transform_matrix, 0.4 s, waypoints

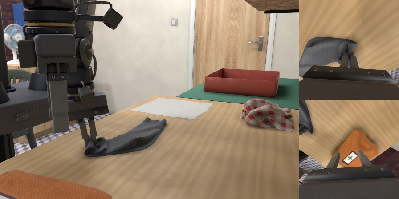R 529 -300 163, 0 0 -100, 77 -64 0, 60. L 406 -79 20, 10 10 -99, -72 -68 -14, 7. Base. Camera 831 -594 281, -44 87 -22, 89 45 0
right matrix: 0.643 0.766 0.000 0.529 0.766 -0.643 0.000 -0.300 0.000 0.000 -1.000 0.163; gripper: 0.060
left matrix: 0.689 -0.718 0.098 0.406 -0.725 -0.682 0.096 -0.079 -0.003 -0.137 -0.991 0.020; gripper: 0.007
base: 0.000 0.000 0.000

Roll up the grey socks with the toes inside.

right matrix: 0.637 0.771 0.002 0.529 0.771 -0.637 0.004 -0.300 0.005 -0.001 -1.000 0.162
left matrix: 0.737 -0.656 -0.166 0.419 -0.676 -0.712 -0.190 -0.063 0.007 0.252 -0.968 0.059; gripper: 0.005
